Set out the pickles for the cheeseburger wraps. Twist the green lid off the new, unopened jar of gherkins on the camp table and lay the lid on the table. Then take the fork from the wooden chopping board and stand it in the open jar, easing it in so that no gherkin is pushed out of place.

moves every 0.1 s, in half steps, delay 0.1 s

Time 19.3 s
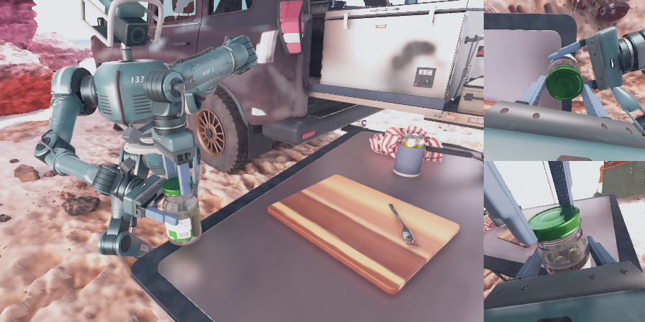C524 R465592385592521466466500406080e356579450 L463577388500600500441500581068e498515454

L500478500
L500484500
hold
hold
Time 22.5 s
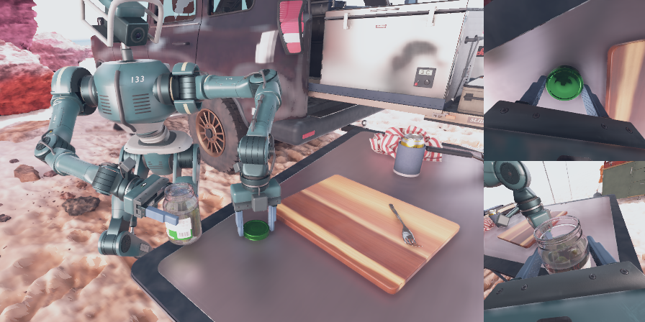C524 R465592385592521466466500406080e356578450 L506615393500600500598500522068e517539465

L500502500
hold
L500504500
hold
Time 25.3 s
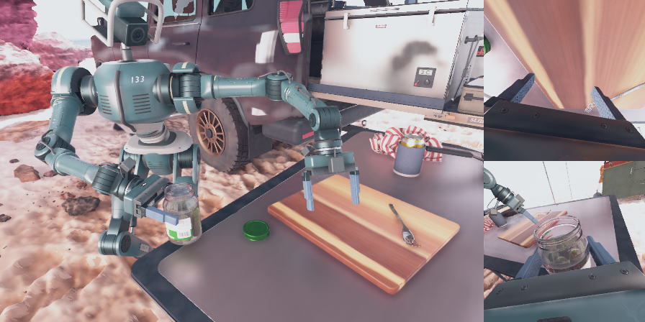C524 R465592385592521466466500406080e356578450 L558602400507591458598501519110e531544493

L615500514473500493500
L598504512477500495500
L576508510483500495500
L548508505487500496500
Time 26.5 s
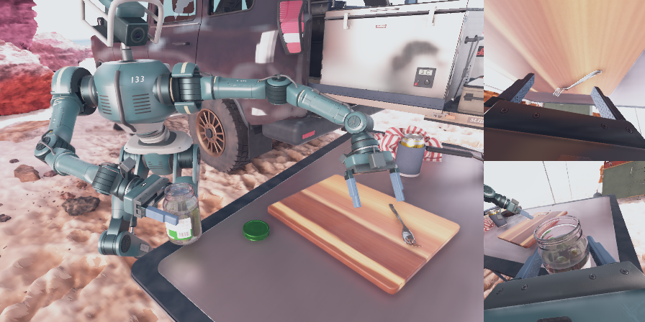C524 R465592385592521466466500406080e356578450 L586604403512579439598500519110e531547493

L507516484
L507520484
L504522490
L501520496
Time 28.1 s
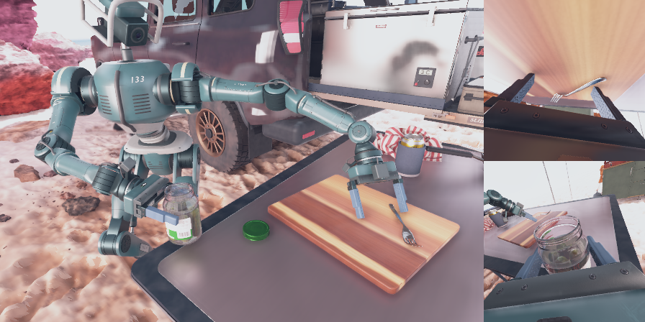C524 R465592385592521466466500406080e356579450 L587610400511579439598500518110e528549484

L500500500500500500460
L500500500500498500460
L501500501500498500460
L499500501500500500460
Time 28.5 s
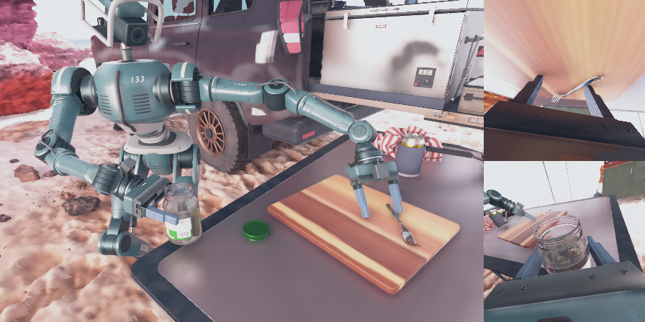C524 R465592385592521466466500406080e356578450 L587610400511579439598500518076e528549484

L500500500500500500460
L500500500500500500460
L500500500500500500460
L499500501500500500460
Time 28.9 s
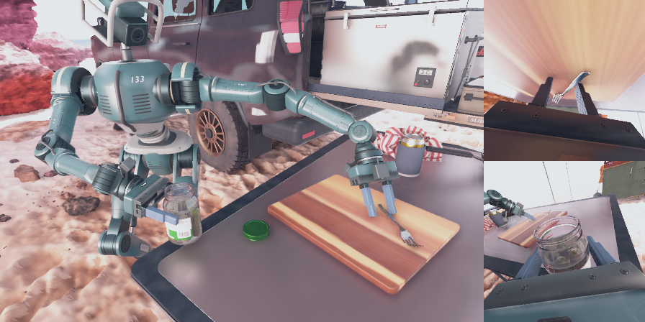C524 R465592385592521466466500406080e356578450 L587610400511579439598500518040e528549484

L500500500500500500465
L500500500
hold
hold
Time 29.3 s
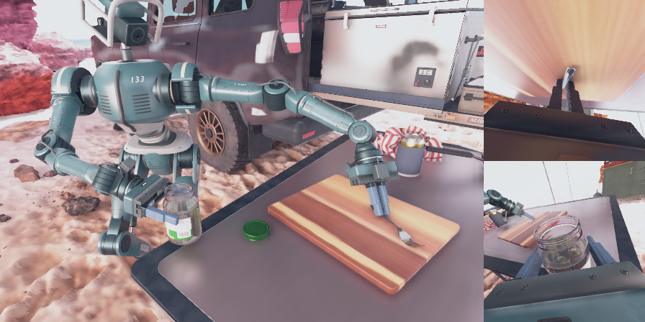C524 R465592385592521466466500406080e356578450 L587610400511579439598500518009e528549484

hold
hold
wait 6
L500502500
hold
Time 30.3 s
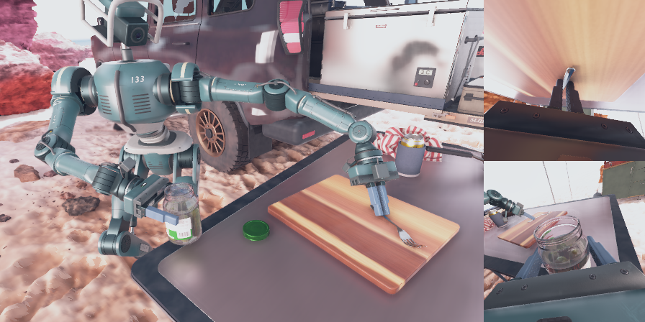C524 R465592385592521466466500406080e356578450 L587610400511579439598500518008e528549484

hold
hold
hold
hold
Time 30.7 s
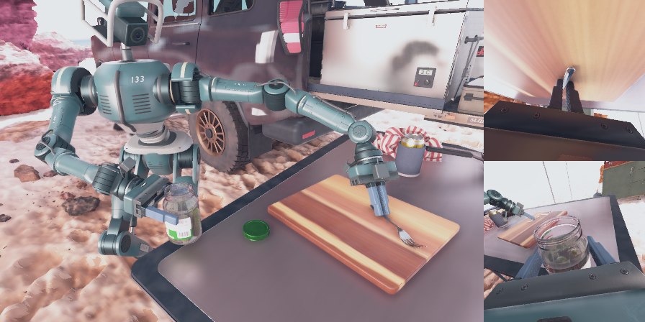C524 R465592385592521466466500406080e356578450 L587610400511579439598500518008e528549484

L500496500
L500486500
L500466500500498503500
L499450501497496509500
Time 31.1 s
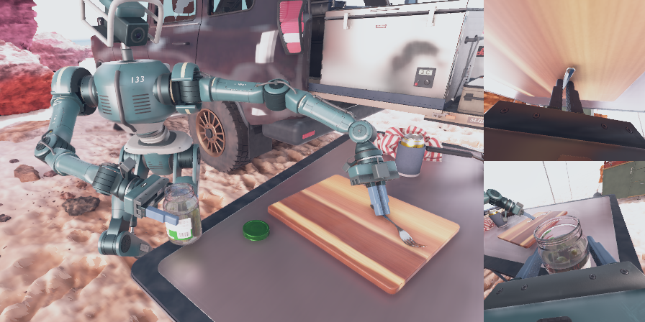C524 R465592385592521466466500406080e356579450 L587609400511579440598500518008e528549484

L497438500495492517500
L496430499496486527500
L489426497496478538500
L477428497495474545500
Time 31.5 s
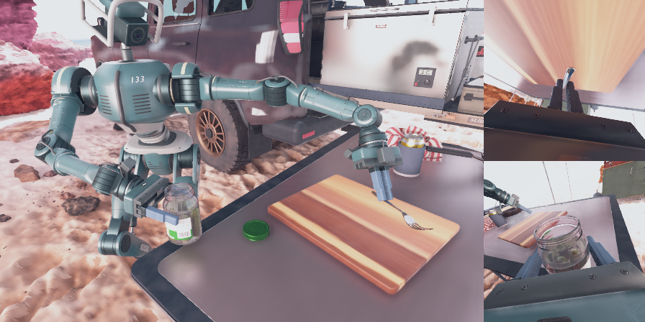C524 R465592385592521466466500406080e356578450 L587597400505579439596512524008e528546484

L463426498495472551500
L448426496498474551500
L428426494502474552500
L412426495503474554500
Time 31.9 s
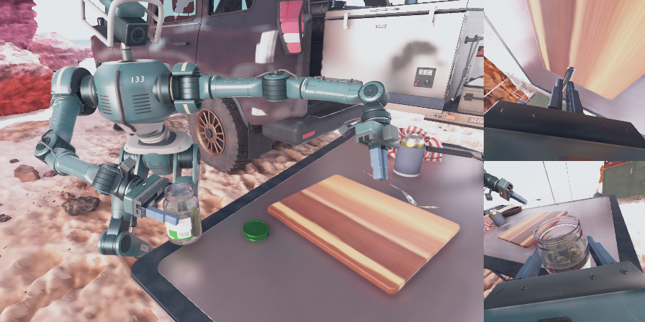C524 R465592385592521466466500406080e356578450 L579582399490576436580544540008e528542484

L400426494505474555500
L391426494506474554500
L387426493509476554500
L390426493512476554500
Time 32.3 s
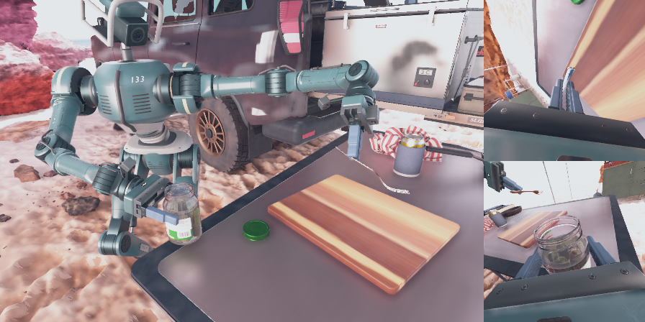C524 R465592385592521467466500406080e356579450 L559567397474572435549568555008e531541493

L390426493515478554500
L391426494516478552500
L390426496518480554500
L390430496520480554500e497486497
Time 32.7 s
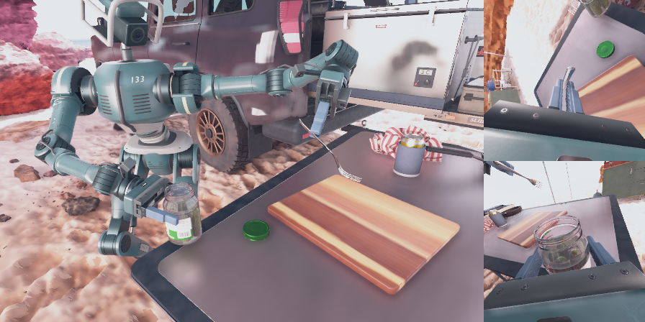C524 R465592385592521466466500406080e356579450 L536552396459565437511573568008e531541496

L388438494522482552500e497484492
L388450494525482552500e497488494
L390468496527484552500
L392480496526486551500
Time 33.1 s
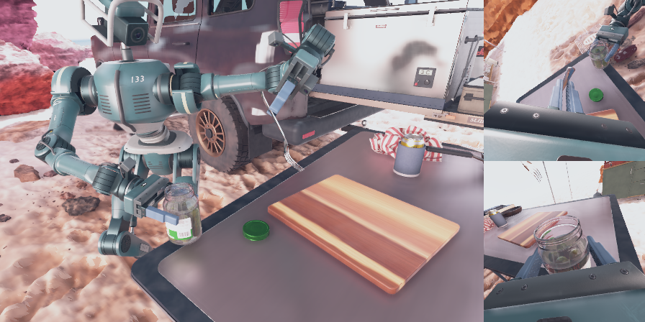C524 R465592385592521467466500406080e356579450 L513539394444557440476559577008e531539495

L391490494529486551500
L392494496532488548500
L398496496532490545500
L404496498529492539500
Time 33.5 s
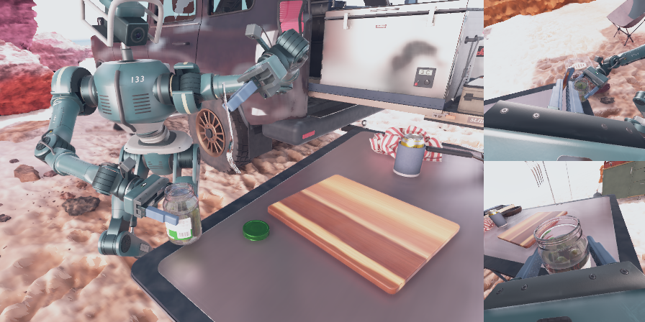C524 R465592385592521466466500406080e356578450 L490536393431547444452528583008e531538493

L421498498522494529500
L434500499516496521500
L452510498509498511500e497492494
L470518499
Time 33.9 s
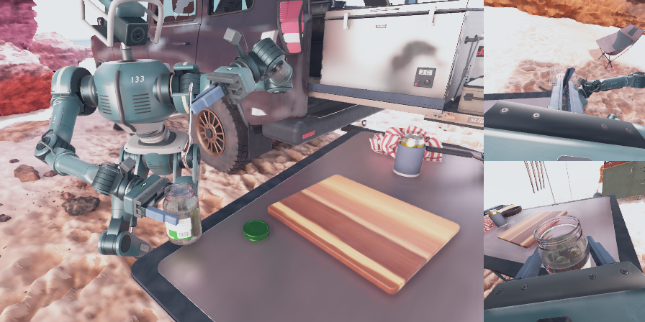C524 R465592385592521466466500406080e356578450 L473536392424539448444502583008e530538490

L486530500
L496542501
L500538500
L501524501
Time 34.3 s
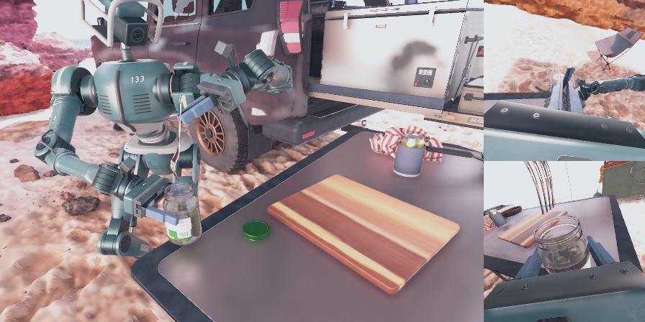C524 R465592385592521466466500406080e356578450 L468542391424539448444500583008e530538490

hold
L500504500
hold
hold
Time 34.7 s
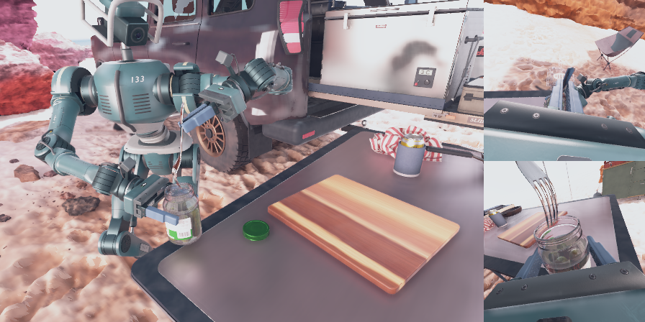C524 R465592385592521466466500406080e356578450 L469545391424539448444500583008e530539491

hold
hold
L499498501
hold
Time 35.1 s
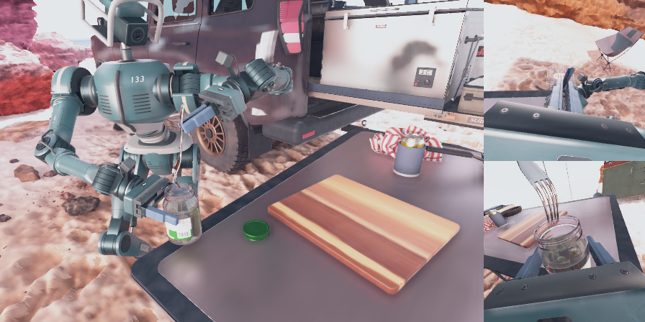C524 R465592385592521466466500406080e356578450 L469546391424539448444500583008e530539491

L500496503
hold
hold
L499500501
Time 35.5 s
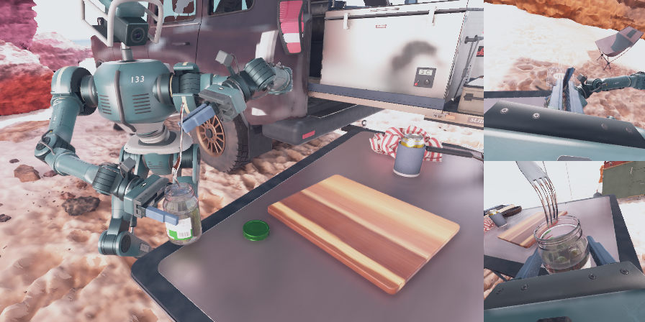C524 R465592385592521466466500406080e356578450 L469545391424539448444500583008e530539491

hold
L499504501
L499510499
L499520499
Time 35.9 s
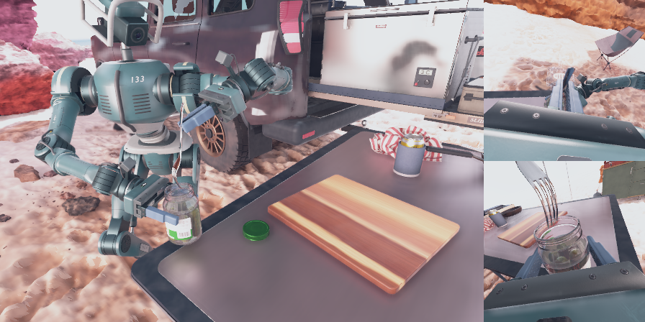C524 R465592385592521466466500406080e356578450 L469545391424539448444500583008e530539491

L499528499
L499534499
L499536499
L500532500
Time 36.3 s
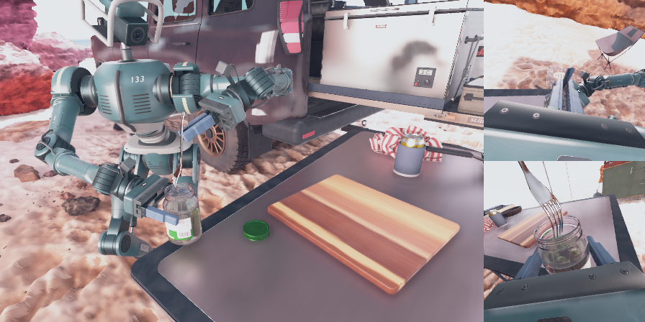C524 R465592385592521466466500406080e356578450 L468551391424539448444500583008e530540491

L501530501
L501528501
L500530500
L499530501
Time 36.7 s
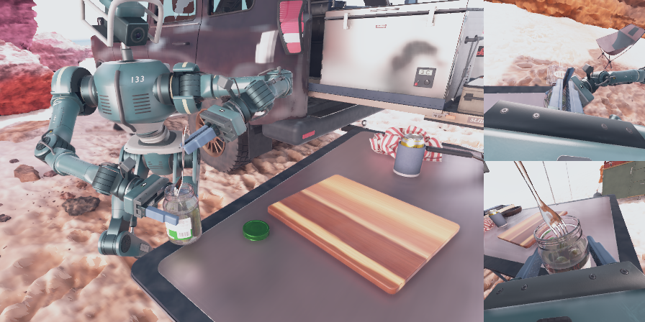C524 R465592385592521466466500406080e356578450 L468558391424539448444500583008e531542491

L499530501
L499528501
L500528500
L500528500
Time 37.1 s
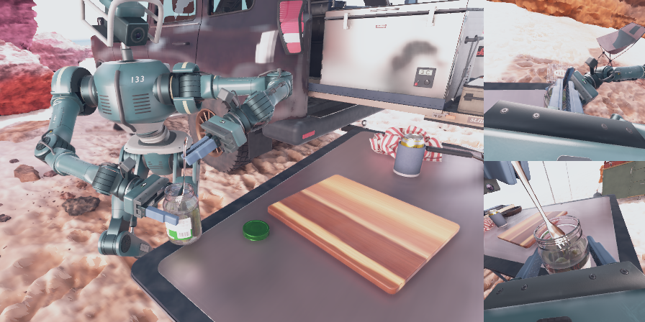C524 R465592385592521466466500406080e356578450 L468564391424539448444500583008e531543491

L499530501
L499530501
L500528500
L501526501
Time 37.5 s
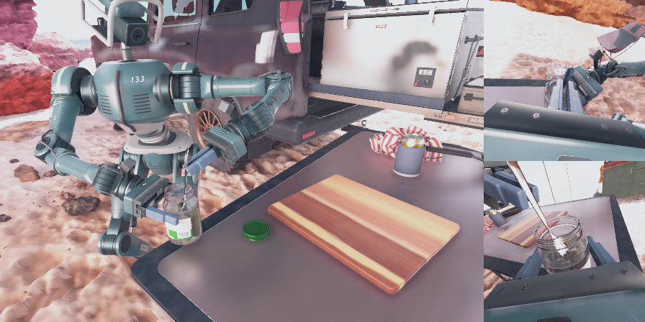C524 R465592385592521466466500406080e356578450 L468571391424539448444500583008e531544491

L500520503
L499514501
L500510500
hold
